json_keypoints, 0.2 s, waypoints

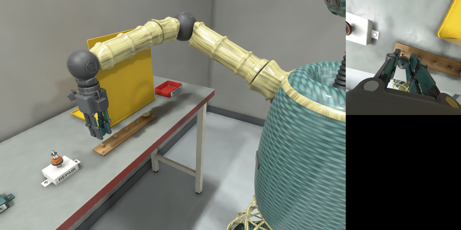R 723 11 85, 0 0 -100, -34 -94 0, 25. Base. Camera 334 537 502, 21 -83 -52, -98 -22 -4
{"arm": {"points": [722.5, 11.1, 204.9, 730.5, 32.2, 84.9, 714.9, -10.3, 85.0]}, "base": [0.0, 0.0, 0.000]}

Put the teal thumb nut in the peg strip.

{"arm": {"points": [723.7, 13.3, 196.0, 729.2, 28.0, 76.0, 718.1, -2.3, 76.1]}, "base": [0.2, 0.0, 0.000]}
